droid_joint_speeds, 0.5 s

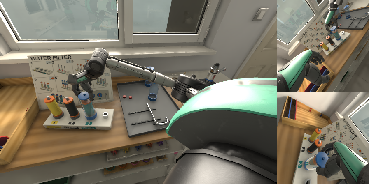R joints 53 52 -45 109 55 -73 25, 530 -187 174, -1 0 -100, 94 34 -1, 49, tips 15 15 124, 24 79 125, 6 78 125, -10 40 58, -21 40 53. L joints -51 124 57 105 118 -47 -16, 496 154 262, -1 0 -100, -58 81 0, 50, tips 15 -14 124, 21 -79 125, 4 -79 125, -12 -80 122, -27 -82 109. Torso joints 297. Base. Head -45 37. Camera 93 -62 542, 52 -57 -64, -71 -70 5

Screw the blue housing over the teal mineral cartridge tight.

[0.17, -0.48, -0.21, -0.09, -0.82, -1.09, 1.63, 0.51, -0.005, -0.037, 0.006, 0.001, 0.022, 0.004, 0.000, 0.018, 0.003, 0.000, 0.000, 0.003, -0.001, 0.000, 0.002, 0.00, 0.00, 0.00, 0.00, 0.00, 0.00, 0.00, 0.48, 0.000, 0.000, 0.000, 0.000, 0.000, 0.000, 0.000, 0.000, 0.000, 0.000, 0.000, 0.000, 0.000, 0.000, 0.000, -0.001, 0.000, 0.000, 0.000, 0.00, 0.00]
